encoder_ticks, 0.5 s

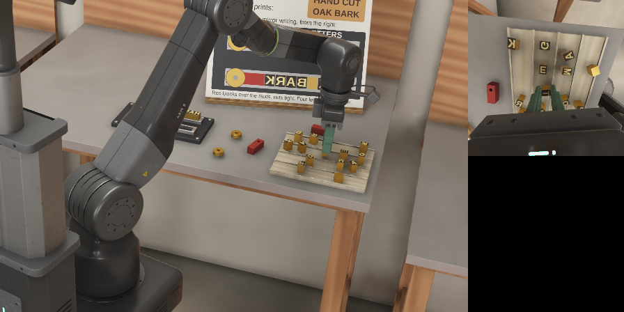R joints 18 45 65 0 70 49, 605 -244 892, 0 0 -100, -92 -38 0, 17. Torso joints 368. Camera -920 -749 1800, 77 38 -52, 48 -88 7
2252,2563,2783,2051,2846,2610,17,368

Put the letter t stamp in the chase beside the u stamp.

2215,2518,2803,2045,2870,2474,11,368
